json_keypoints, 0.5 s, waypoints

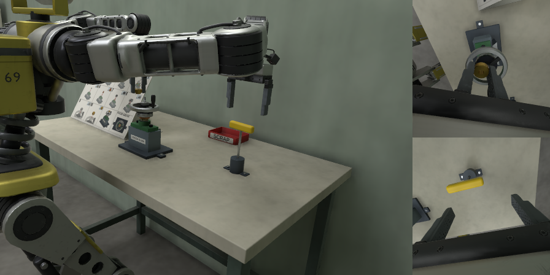R 435 -350 214, 0 0 -100, 1 -100 0, 104. L 353 38 212, 0 1 -100, 91 -41 -1, 25. Base. Camera -295 -838 388, 72 62 -30, 67 -74 6
{"right": {"points": [435.1, -349.6, 334.3, 434.3, -287.8, 214.2, 434.9, -412.1, 214.5]}, "left": {"points": [353.7, 36.6, 331.5, 373.7, 28.5, 211.4, 333.0, 46.8, 211.7]}, "base": [0.0, 0.0, 0.000]}

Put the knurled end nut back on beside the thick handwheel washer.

{"right": {"points": [435.3, -349.5, 334.2, 434.4, -287.6, 214.1, 435.1, -411.9, 214.3]}, "left": {"points": [361.4, 10.9, 331.0, 370.4, 8.5, 210.9, 351.2, 14.1, 211.0]}, "base": [0.0, 0.2, 0.001]}
